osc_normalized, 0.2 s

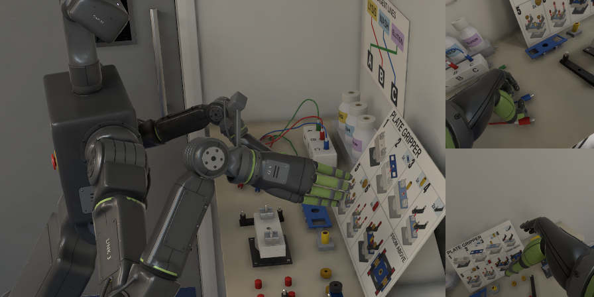R 370 -392 345, 67 51 -54, 63 -77 5, 96, tips 15 -12 123, 21 106 124, 4 106 125, -13 107 122, -28 104 102. L 438 147 15, -14 -31 -94, -94 34 3, 11, tips 17 -28 106, 17 -66 108, 7 -44 74, -10 -40 66, -22 -39 59. Base. Camera -58 -1398 967, 22 86 -46, 96 -28 -6

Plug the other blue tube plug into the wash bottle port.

[-0.002, -0.002, 0.000, 0.000, 0.000, 0.000, -1.00, 0.000, 0.000, 0.000, 0.000, 0.000, 0.000, 0.000, 0.000, 0.000, 0.000, 0.000, 0.000, 0.000, 0.000, 0.000, -0.020, -0.052, -0.058, 0.000, 0.000, 0.000, 0.76, 0.000, 0.000, 0.000, 0.000, 0.000, 0.000, 0.000, 0.000, 0.000, 0.000, 0.000, 0.000, 0.000, 0.000, 0.000, 0.000, 0.000, 0.000]
